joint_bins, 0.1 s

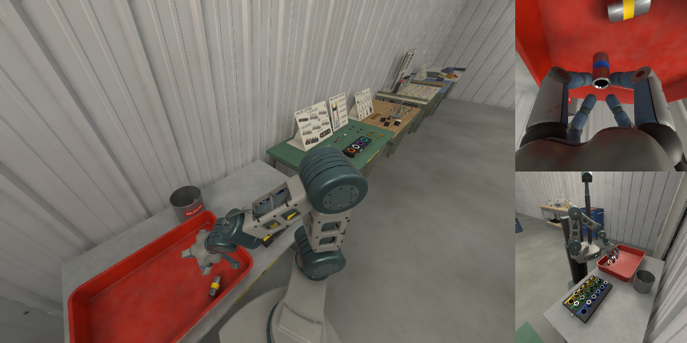R joints 47 -119 0 139 16 12 -21, 376 200 938, 40 35 -85, 0 93 38, 37, tips 0 -31 157, 32 0 157, 0 26 155, -26 0 155. Torso joints 577. Base. Camera 19 129 1561, 72 -31 -63, -39 -92 0

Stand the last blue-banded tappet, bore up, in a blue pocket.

130 131 124 130 126 129 124 35 128 128 127 127 127 127 128 127 127 129 128 128 128 128 128 128
